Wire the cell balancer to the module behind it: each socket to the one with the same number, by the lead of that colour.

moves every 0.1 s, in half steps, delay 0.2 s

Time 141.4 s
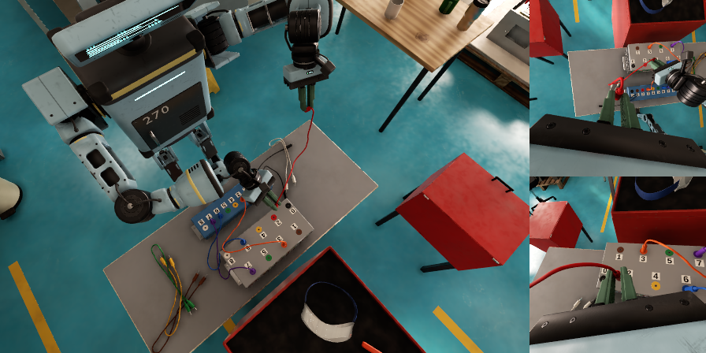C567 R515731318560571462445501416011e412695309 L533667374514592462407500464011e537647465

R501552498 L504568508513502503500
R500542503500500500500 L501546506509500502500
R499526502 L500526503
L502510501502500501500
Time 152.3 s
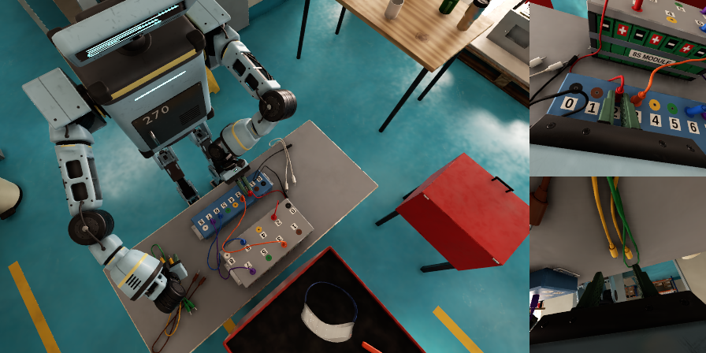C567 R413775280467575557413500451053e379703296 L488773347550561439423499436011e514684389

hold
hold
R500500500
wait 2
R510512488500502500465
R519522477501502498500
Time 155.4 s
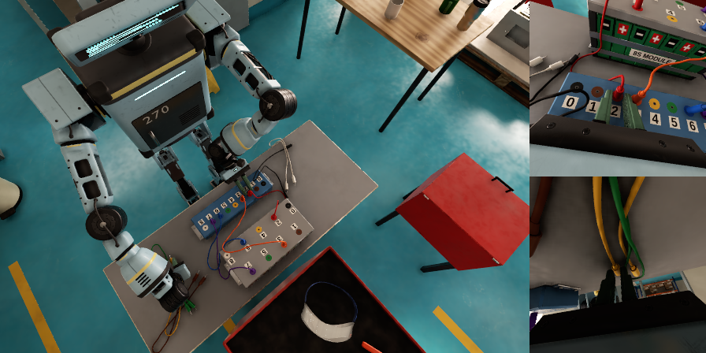C567 R414784280468575557413500451011e385708299 L488772347550563440423500436019e514683389

R499400502 L481462505500504500500
R500390500498500499500e453442472 L476458498500506500503
R503388500491498495500e451430475 L469458485502510501500
R504388501482494490500e447418477 L464464468503514500504
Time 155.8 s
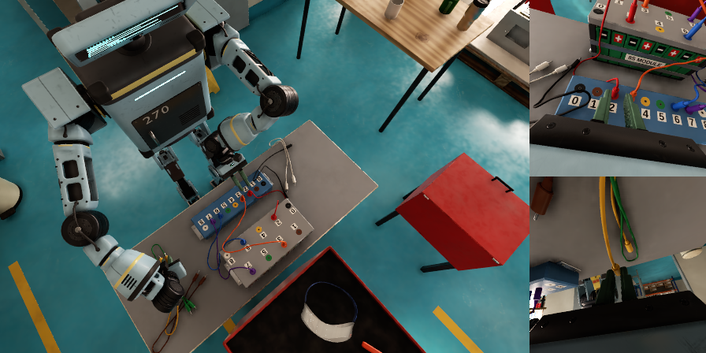C567 R414767280468576557413500451011e374700294 L484764349549562439422500437022e514678389

R509388505474490484500e442418483 L459466456502518501500
R513392506467488478500 L459470453503520503504
R516388503462486474500 L460468451503520503500
R516386503463484472500 L458468450502518501504
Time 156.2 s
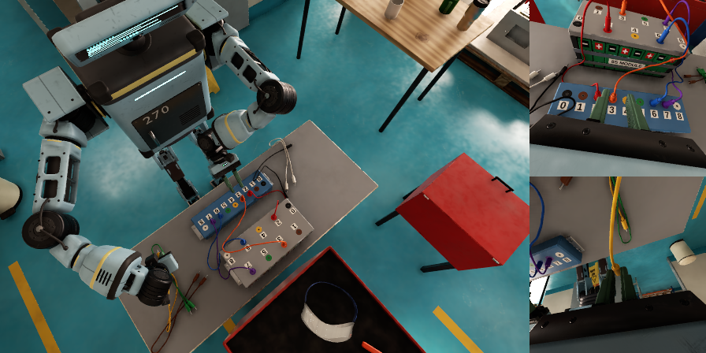C567 R415742280472585545415500447011e362683289 L476756343542563435416500446029e512670387

R517386504465484471500 L457468449502518501500
R519386502463486469500e461448507 L458468450503520503504
R520382504463486469500e464448509 L460466448503520503500
R522380505464486468500 L457468452503520500504
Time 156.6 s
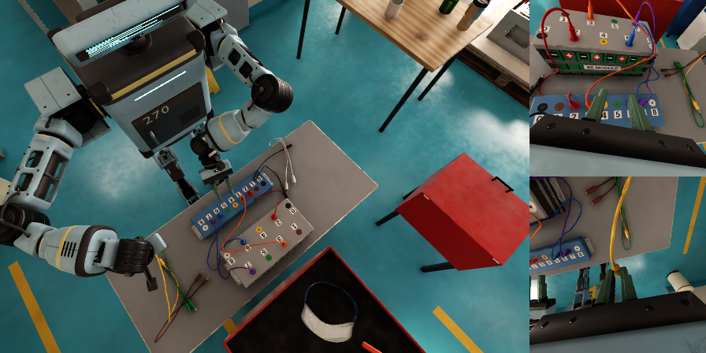C567 R418720281486597519420500440011e351671289 L468750334533565431410500457037e508664384

R520382504465486466500 L459468453503520500500
R520380504466486466500 L458468450503520503504
R522378505467486465500 L458468450503520503500
R522376505468486466500e478468511 L460468451503520500504
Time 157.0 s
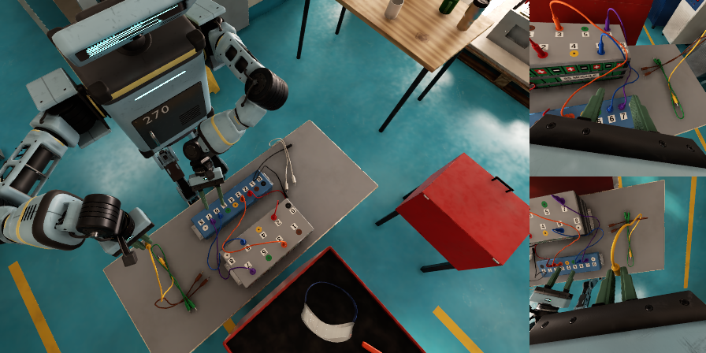C567 R423691282512598488428500431011e344661291 L458742322521567429404500472045e504657383

R521376507470486465500e481464513 L459468453503518500500
R519378508471486466500 L460468454502518501503
R518378507476488470500 L460470457502518501500
R515380504483490476500 L467474462503516500500
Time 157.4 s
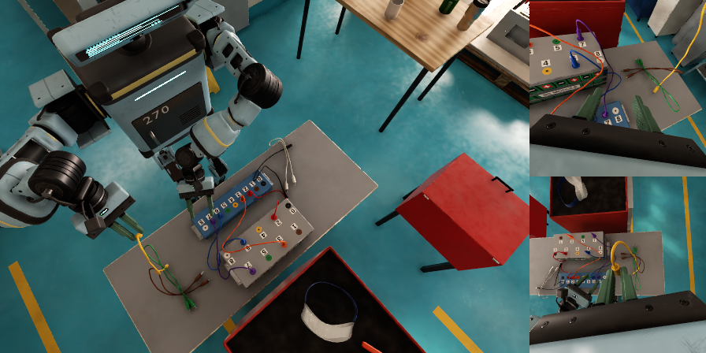C567 R428664283539586467436500423011e340654293 L449735311510569428401500486053e499652381

R510382503489494485500 L473478467503514500500
R506384502494498492500e531448510 L477480471502512501503
R504390501e533444514 L482484478502508501500
R502394501498500499500e537442518 L484490484500506500500
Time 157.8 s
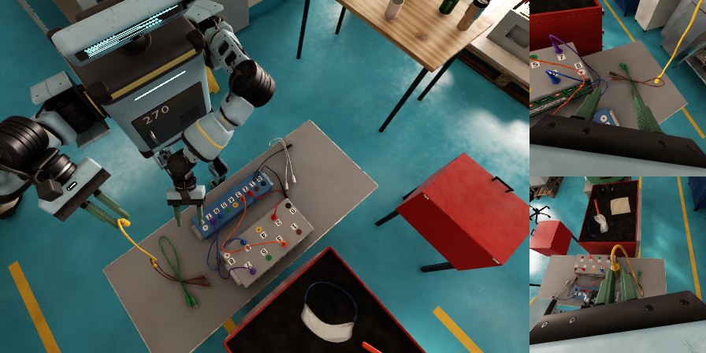C567 R430638284556572460442500419011e342647295 L441729302501570429400500499056e494648380

R500414500e532450518 L490494490500504500500
R500436500 Le493492499
R500466500 L498500499
R500486500
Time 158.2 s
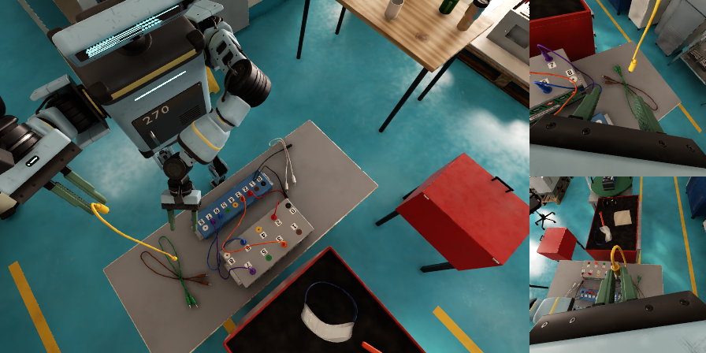C567 R431615284558571460442500418011e350634298 L438726298497571429400500504059e491647379

hold
hold
hold
hold
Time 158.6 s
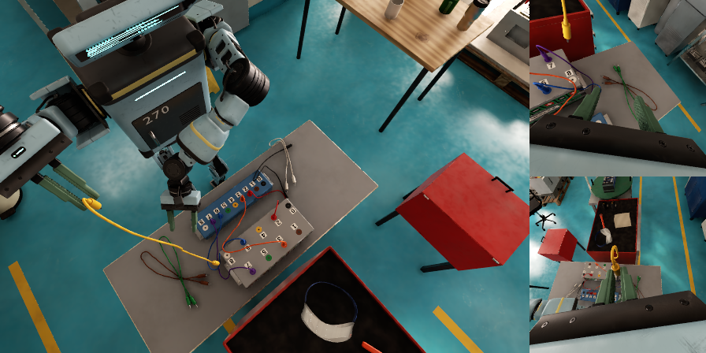C567 R431611284557571459442500419011e352631300 L438726298497571429400500504059e490646379

hold
hold
hold
hold
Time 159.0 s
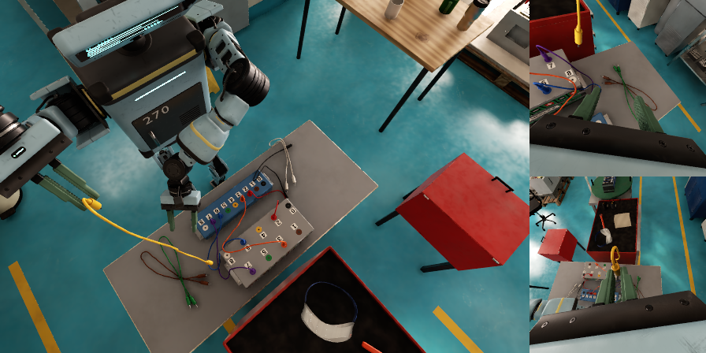C567 R431611284557571459442500419011e352631300 L438726298497571429400500504059e490646379

hold
hold
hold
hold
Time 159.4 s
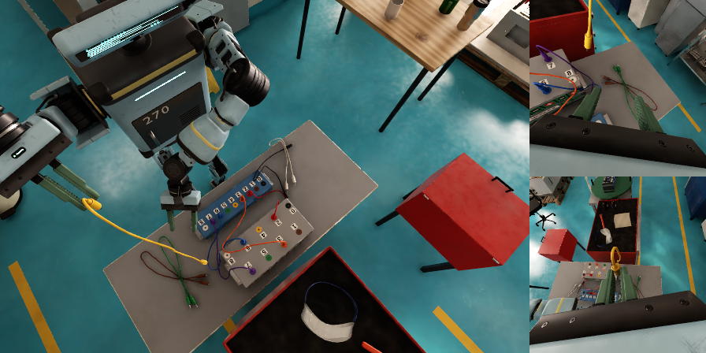C567 R431611284557571459442500419011e352631300 L438726298497571429400500504059e490646379

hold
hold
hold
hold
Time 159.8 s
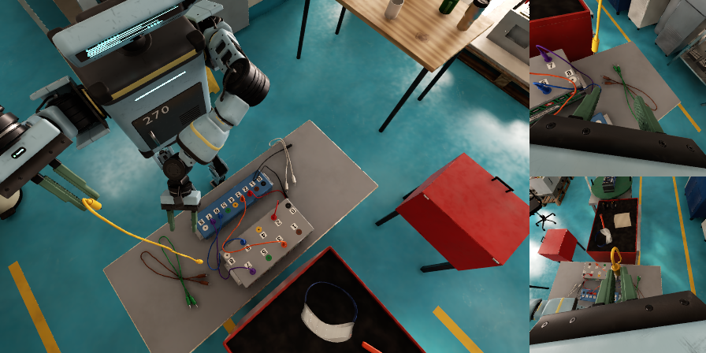C567 R431611284557571459442500419011e352631300 L438726298497571429400500504059e490646379

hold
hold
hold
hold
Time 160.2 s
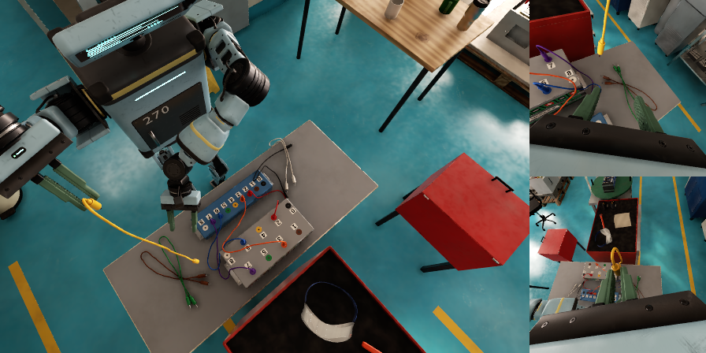C567 R431611284557571459442500419011e352631300 L438726298497571429400500504059e490646379

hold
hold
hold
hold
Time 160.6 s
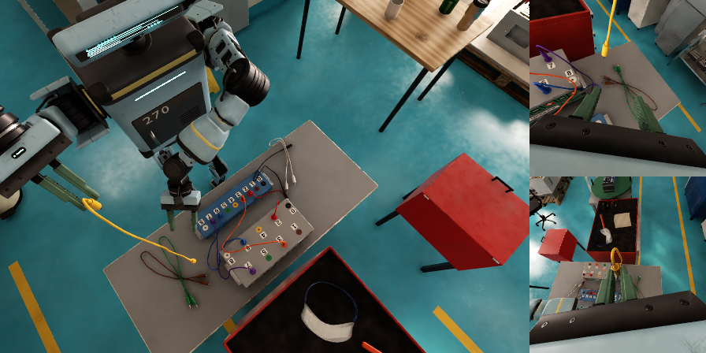C567 R431611284557571459442500419011e352631300 L438726298497571429400500504059e490646379

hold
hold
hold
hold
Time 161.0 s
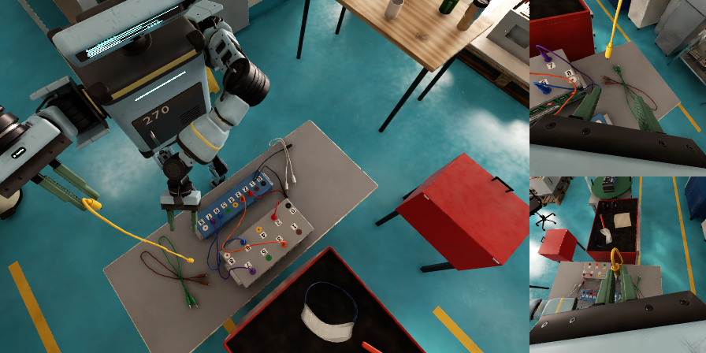C567 R431611284557571459442500419011e352631300 L438726298497571429400500504059e490646379

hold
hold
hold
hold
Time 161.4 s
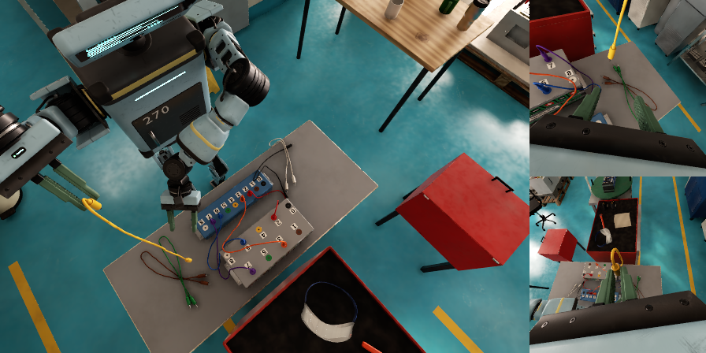C567 R431611284557571459442500419011e352631300 L438726298497571429400500504059e490646379

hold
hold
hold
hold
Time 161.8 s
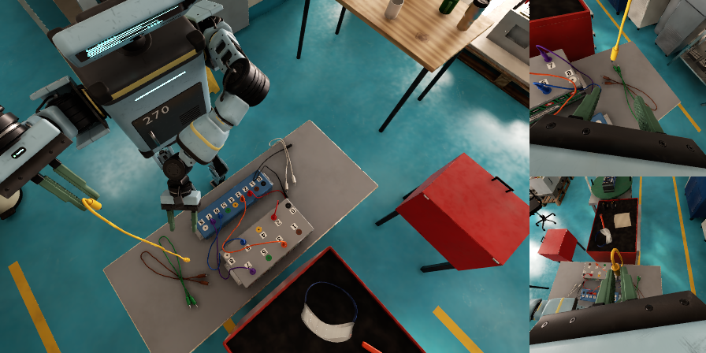C567 R431611284557571459442500419011e352631300 L438726298497571429400500504059e490646379

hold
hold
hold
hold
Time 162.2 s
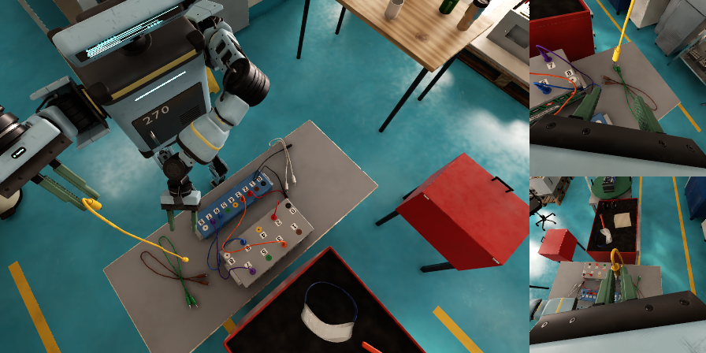C567 R431611284557571459442500419011e352631300 L438726298497571429400500504059e490646379

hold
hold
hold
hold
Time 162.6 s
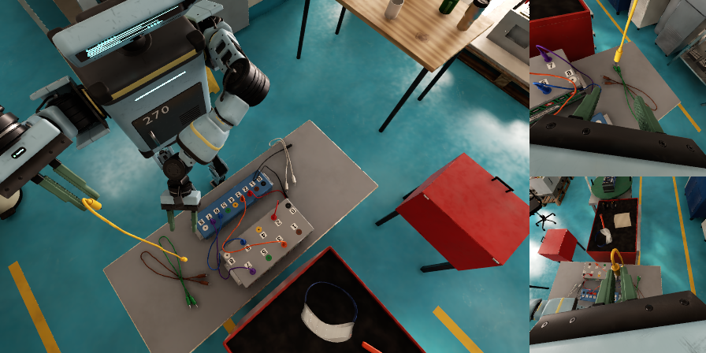C567 R431611284557571459442500419011e352631300 L438726298497571429400500504059e490646379

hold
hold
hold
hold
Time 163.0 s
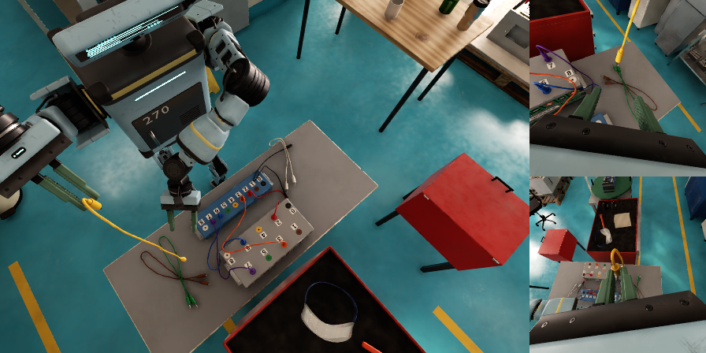C567 R431611284557571459442500419011e352631300 L438726298497571429400500504059e490646379

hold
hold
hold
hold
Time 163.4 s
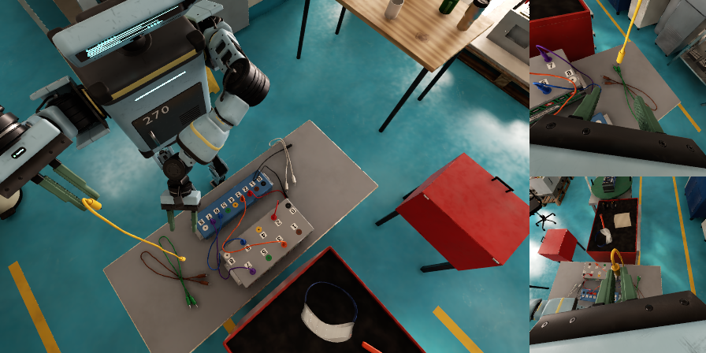C567 R431611284557571459442500419011e352631300 L438726298497571429400500504059e490646379

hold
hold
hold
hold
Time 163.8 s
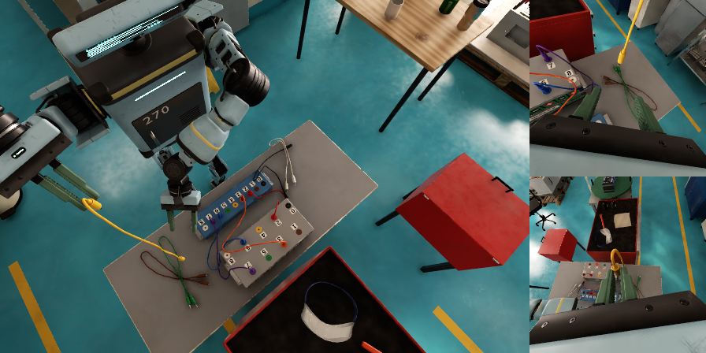C567 R431611284557571459442500419011e352631300 L438726298497571429400500504059e490646379

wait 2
R500500500498500499500 L501502480500502500496
L502502457500502500488e493524489
L502504437e496548483
L503508430503500500486e487554481
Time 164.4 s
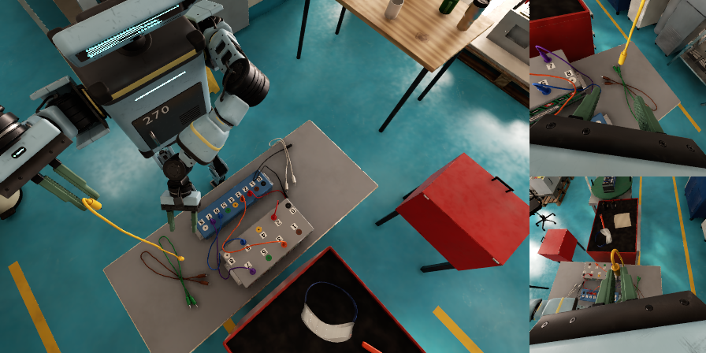C567 R431611284558571459442500419011e351631299 L438726297497571429400500504059e490647378

R501500498 L502508434e481550482
L502502444e481544485
L499502457e485536487
L501498464e485530490
